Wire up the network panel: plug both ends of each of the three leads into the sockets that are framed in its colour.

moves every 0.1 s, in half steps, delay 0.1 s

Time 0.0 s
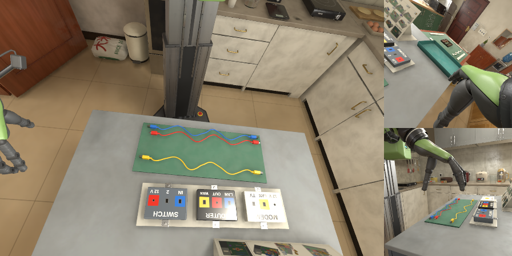C559 R415605297500600500523500403096t515488623i521606624m504606625r487607622e417511374

hold
Rm500498500
Ri498500500m500481499r500489501
Ri496500500m500456485r500458494
Ri495500500m502445462r502437467
Rm502460456r503450448
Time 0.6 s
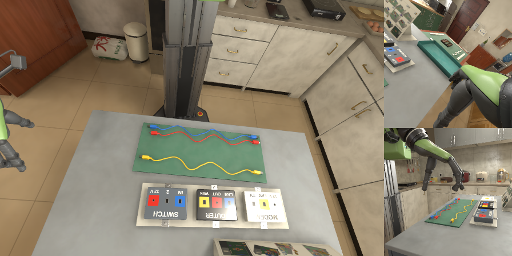C559 R415605297500600500523500403085t515488623i518605624m504572617r487576620e417511374

Ri498500500r502479458
Rr501496480
Rm500499494r500499493
Rt500501500i500499500m500500495r500500495
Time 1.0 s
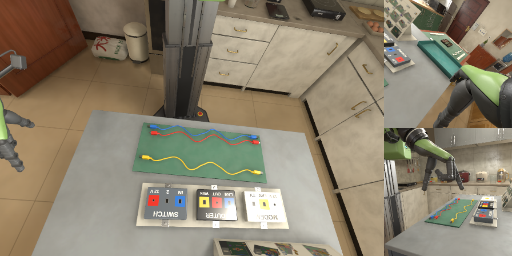C559 R415605297500600500523500403071t515488623i515605624m506543578r490539570e417511374

R497508510493502500500t500509501i500491501r500501496
R491524527483506501500t500514501i500488501
R485546549474512505500t500515501i500485501
R480568568471520513500t500513500i500486500
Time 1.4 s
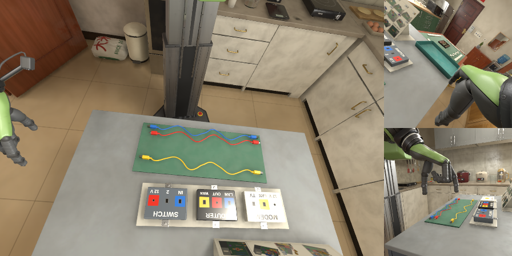C559 R413610301498599489519490402052t515501624i516592625m506544574r490540566e410516384

R483580579475526518500t500513500i500487500
R492584584486530520500t500513500i500488500
R500582589495532520500t500512500i500488500
R504578594504536524500t500510500i500488500e498614592
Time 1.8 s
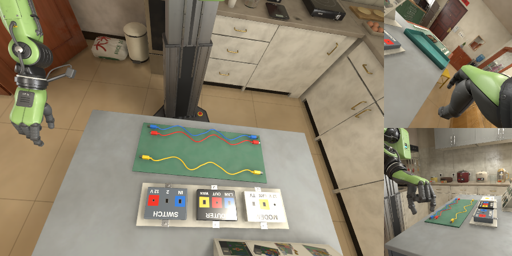C559 R410625316484596479503479402031t515515624i516578625m506544574r490540566e402533401

R503564600512540526500t500509500i500490500
R499544607519544530500t500508500i500496500
R490522610524544533500t500503500i499497500
R478506615527542533500i499500500
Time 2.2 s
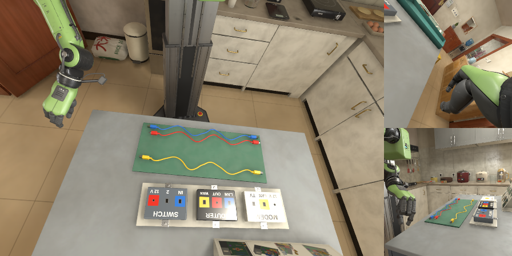C559 R409637340459591500474488404014t515526624i516568625m506543574r490540566e404557420

R469492614527540533500t501509498i501489498m500500499r500500499
R465484612524538533500t500502500i500498500m500500501r500500499
R462484613522538530500t500510497i501490497m500500499r500500499
R461486612520536528500t499497501i499504501m500500501r500500501
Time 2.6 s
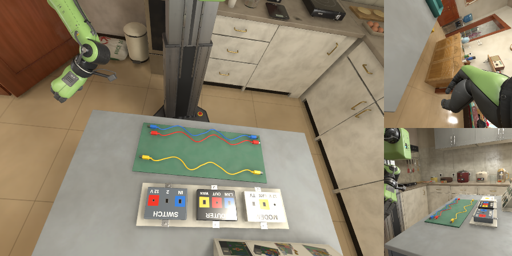C559 R402634365444578528451496413006t516531624i516562625m506543574r490540565e404557425

R461494612520536526500r500500501
R463506611517538522500
R465520605515542518500
R466530592514544515500
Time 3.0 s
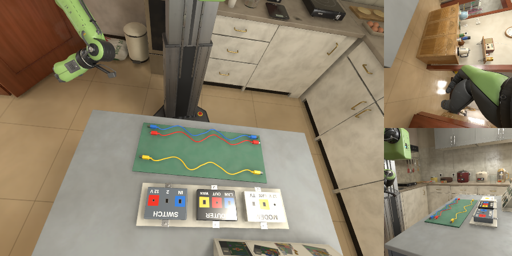C559 R395635389444564553429497429011t515528625i515565626m506543575r490540566e406561432

R472534570512540512500
R480528541509532508500
R489518519504520505500
R496506507
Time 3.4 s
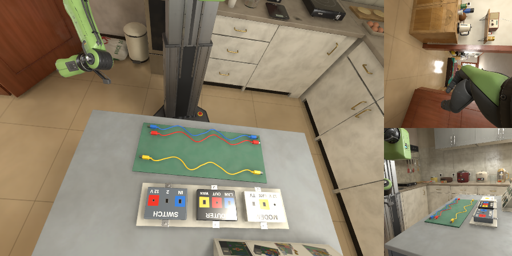C559 R391641400455557568415496447011t515528625i515565626m506543575r490540566e412570436

hold
R500498500500500500500
hold
hold
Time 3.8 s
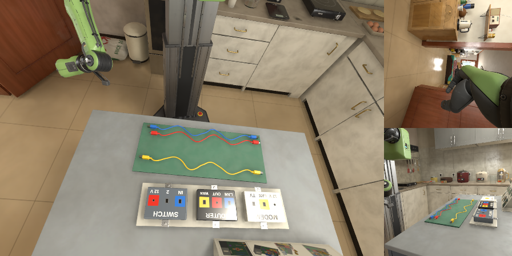C559 R391641400455557569415495448011t515528625i515565626m506543575r490540566e412570436

B500500502
R500500500 B500500509
B500500520
B500500531
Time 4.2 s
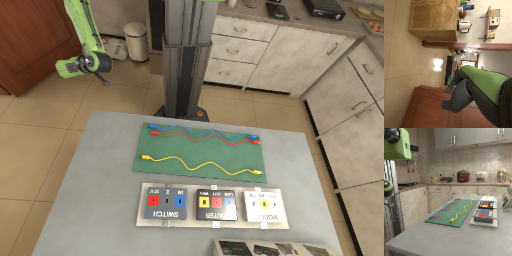C559 R392641397453557568416495446011t515528625i515565626m506543575r490540566e412570433

B500500541
R502498497 B500500550
B500500558
B500500565
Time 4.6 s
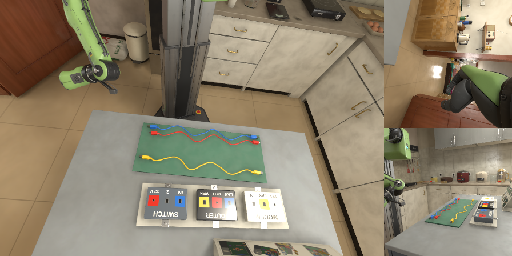C559 R401641379444557561424495435011t515528625i515565626m506543575r490540566e416570418

B501500572
R501500498 B501500577
B500500579
B500500582
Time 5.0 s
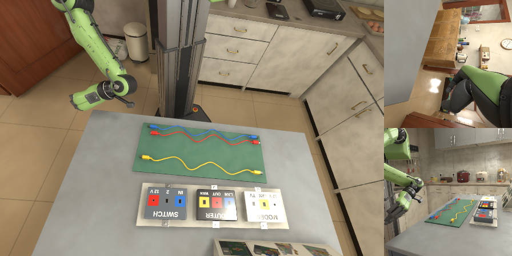C559 R420641354433557547440495420011t515528625i515565626m506543575r490540566e426571396

B500500583
B500500583
B500500580
B501500577
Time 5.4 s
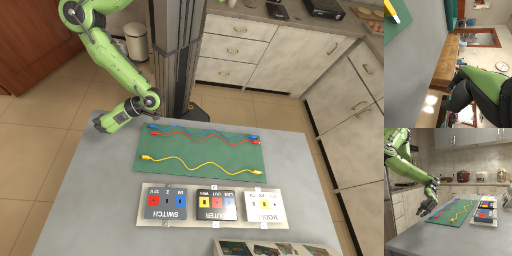C559 R446641333423557530461495408011t515528625i515565626m506543575r490540566e442571375

B501500572
B500500566
B500500559
B500500551
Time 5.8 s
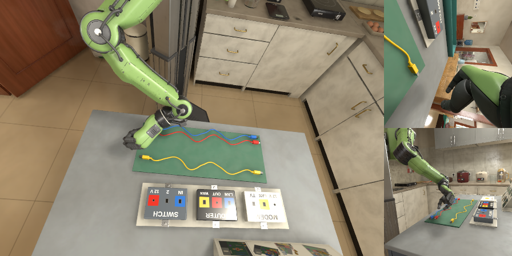C559 R471641320419557514480495402011t515528625i515565626m506543575r490540566e458571360

B500500542
R499500502 B500500532
R497500501 B500500521
B500500511
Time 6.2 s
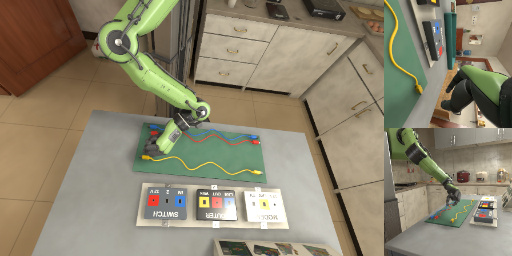C559 R484641316418557506490495401011t515528625i515565626m506543575r490540566e468570355

R497500501
hold
hold
hold
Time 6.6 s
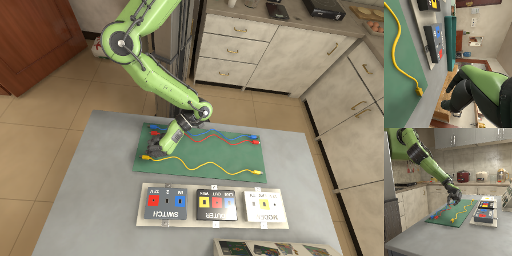C559 R484641315418557505491495401011t515528625i515565626m506543575r490540566e468570354

R500502500
R500512500e500512500
R500528500e500528500
R502542501e500542500
R502548501e500548500
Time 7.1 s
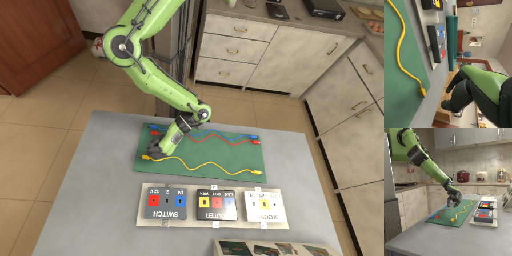C559 R484646315418557505490495401011t515528625i515565626m506543575r490540566e468575354

R502544501e500546500
R502530501e500534500
hold
R500502500
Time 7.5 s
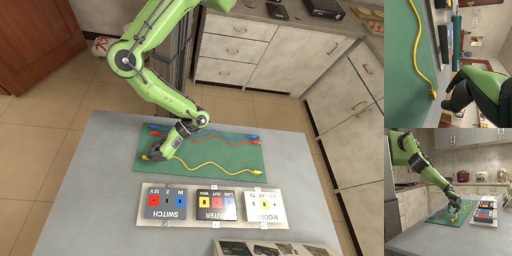C559 R484653316418557505490495401011t515528625i515565626m506543575r490540566e468582354

hold
R500500500
hold
R498502499
R488516497503500499500
R481530493505500499500
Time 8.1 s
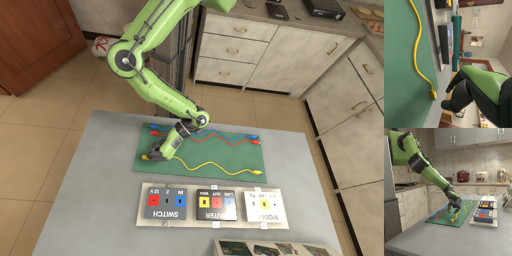C559 R484653315418557505490495401011t515528625i515565626m506543575r490540566e468582354

R481542493508500498500
R489544496509500496500
R495534497507500497500
R498520499504500498500
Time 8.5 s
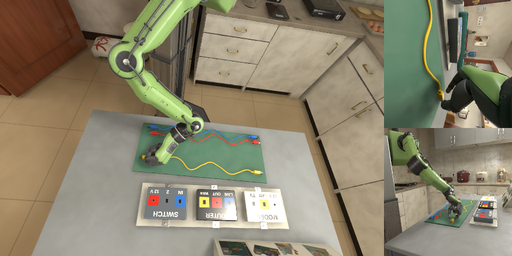C559 R481661314419558509490502401011t515528625i515565626m506543575r490540566e469586357

hold
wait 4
R502498501
hold
hold
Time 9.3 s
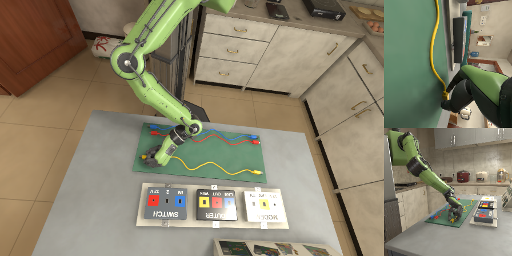C559 R481663314420559510490503401011t515528625i515565626m506543575r490540566e469586358

Rt500502500i500498500
Rt500506500i500494500
Rt500506500
Rt500506500i501494500
Rt500505500i501494500
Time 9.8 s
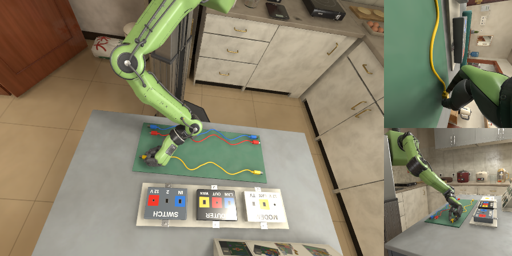C559 R481663314420559510490503401003t515534625i516559626m506543575r490540566e469586358

Rt500501500i500497500
Rt501510497i501490496m500500498r500500499
Rt502519493i503482492m500500497r500500497
Rt503525490i505477489m500500497
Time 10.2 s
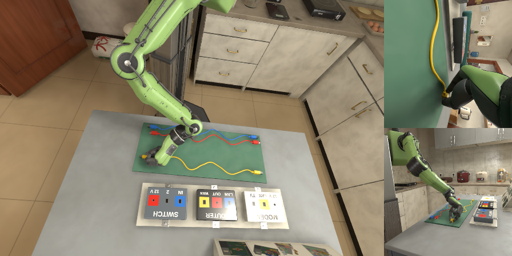C559 R481663314420559510490503401000t515535625i516557625m506543573r490540565e469586358

R502494501496502500500m500500497r500500497
R502484501489504498500t503524490i505476489m500500497r500500497
R508466498475510492500m500500497
R516450493460516485500m500500497r500500497
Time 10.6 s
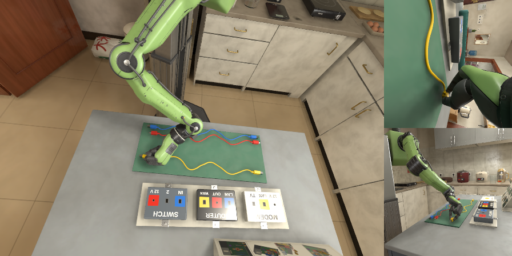C559 R481661314421560508488498401000t515536624i516557625m506544570r490540562e469586357

R529444487451520480500
R539448482450522475500m500500497r500501497
R550460474451522468500
R558470470455520466500m500500497r500501498
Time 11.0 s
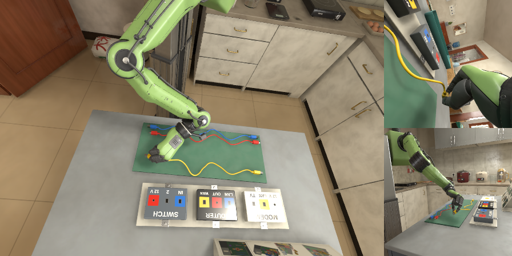C559 R490650310435575494468465412000t515536624i516557625m506544566r490541558e470581352

R563476465457520463500
R567480463459522459500m500501497r500501498
R570486461462524458500
R570488461465526458500
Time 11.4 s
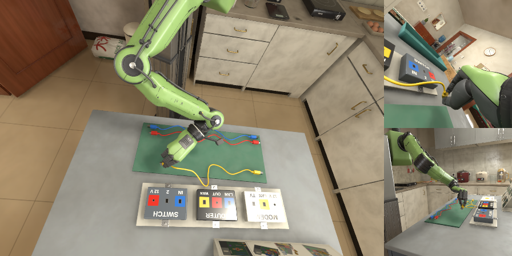C559 R505646301456587479443455431000t515536624i516557625m506545563r490542556e476584349

R570490461467526457500
R571490463469528458500
R567492466470530456500
R566494468472534457500
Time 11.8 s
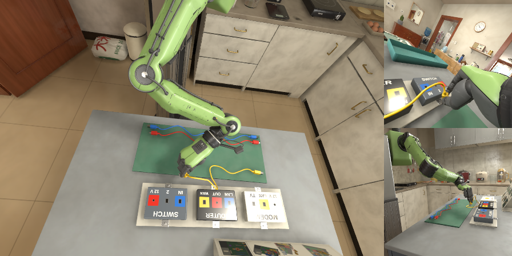C559 R518644294476591467421462452000t515536624i516557625m506545563r490542556e483589348

R559498468472534457500
R555500467473534460500
R543504467473534463500
R534506471476532467500
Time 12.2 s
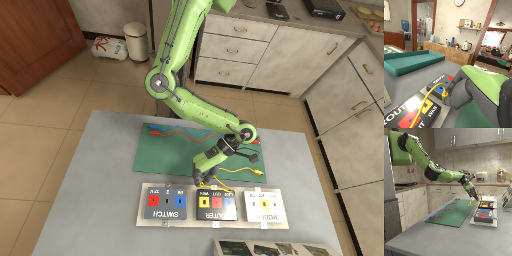C559 R532644285494587451402485484000t515536624i516557625m506545563r490542556e496596348

R521506477479526473500
R510504483484520481500
R503502490488514488500
R500500496
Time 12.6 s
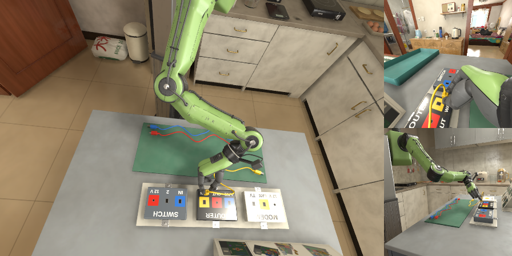C559 R535645281499581441400499501000t515536624i516557625m506545563r490542556e501598347

hold
hold
R501500498
R501502487500502500500
R501504475499502497500
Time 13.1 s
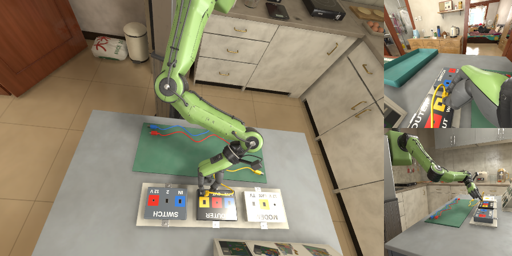C559 R535645280499580440400499502000t515536624i516557625m506545563r490542556e502598347

R499510474499502497500
R500514481
R499514490501500498500
R499510497
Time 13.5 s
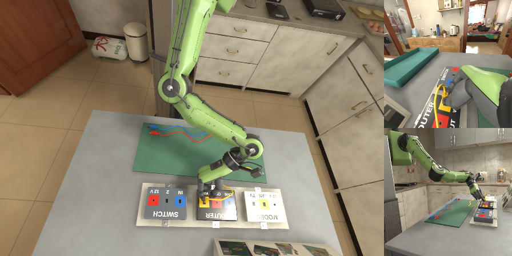C559 R535647275499581441400501503000t515536624i516557625m506545563r490542556e504598346

R500506500
hold
R502500501500500500500
R502500501
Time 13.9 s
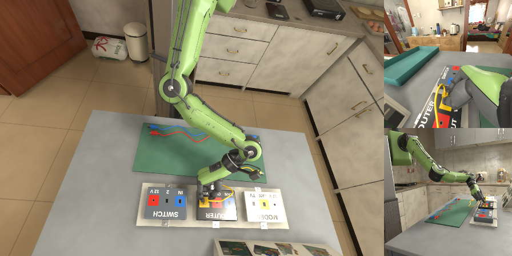C559 R535648275500581441400502503000t515536624i516557625m506545563r490542556e504598347

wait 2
R500504500
R499510502501500498500
R499512502
R500512500
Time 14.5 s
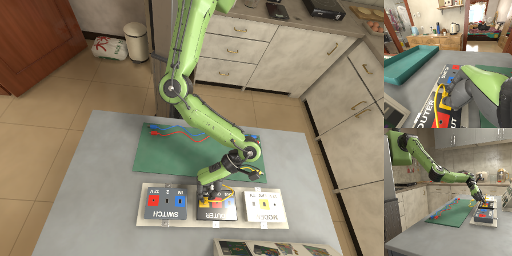C559 R535650275500581441400502503000t515536624i516557625m506545563r490542556e504598347

R500512500
R499514502501500498500
Rt504524490i504477490r500501500
hold
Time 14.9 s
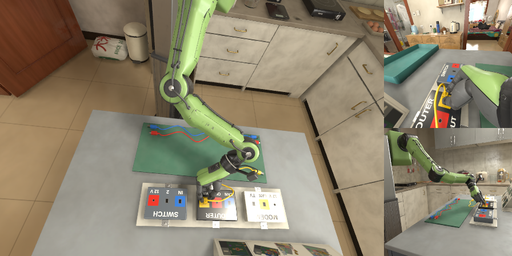C559 R535651275501581441400503503000t515536624i516557625m506545563r490542556e505599347

hold
hold
R500502500t501518493i501481492
R500500500t500506498i500493498
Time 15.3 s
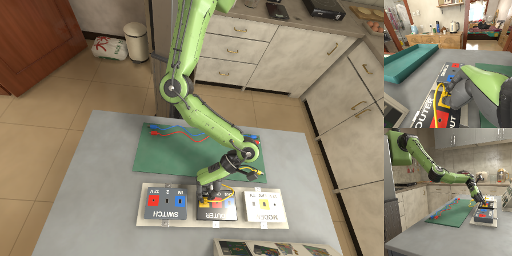C559 R535651276501581441400503503000t516536624i517557626m506545563r490543556e505599347

Rt500499500i501501500
R500500500t501498500i502502500
R500492500499500502500t501498500i501502500
R498482499498500503500
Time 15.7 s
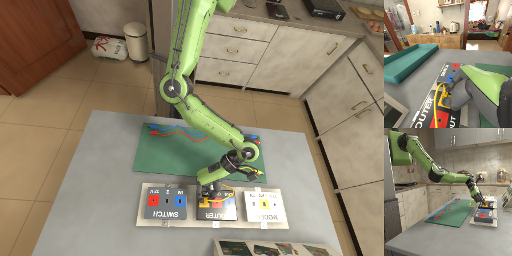C559 R535651276501581441400503503004t516534624i518560626m506545563r490543556e504599347

R499476497498500503500
R500478500498500503500
R500486500i500501500m500500501
Rt499500500i499501500m500499505r500498505
